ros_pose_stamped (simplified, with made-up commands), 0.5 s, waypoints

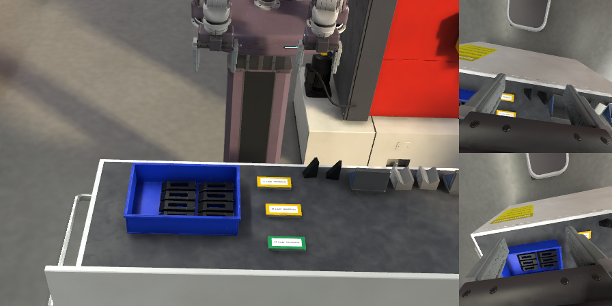R 375 -175 1227, 0 0 -100, 0 100 0, 94. L 327 126 1203, 0 0 -100, 0 100 0, 94. Camera 1826 -180 2198, -74 3 -67, 1 100 4
right_pose: {position: {x: 0.3749, y: -0.1746, z: 1.2273}, orientation: {x: 0.000, y: -1.000, z: 0.000, w: 0.001}}
right_gripper: {position: 0.0940}
left_pose: {position: {x: 0.3269, y: 0.1257, z: 1.2027}, orientation: {x: 0.000, y: -1.000, z: 0.000, w: 0.001}}
left_gripper: {position: 0.0940}

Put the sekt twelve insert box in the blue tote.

right_pose: {position: {x: 0.3753, y: -0.1749, z: 1.2070}, orientation: {x: 0.000, y: -1.000, z: 0.000, w: 0.000}}
left_pose: {position: {x: 0.3272, y: 0.1258, z: 1.1816}, orientation: {x: 0.000, y: -1.000, z: 0.000, w: 0.000}}
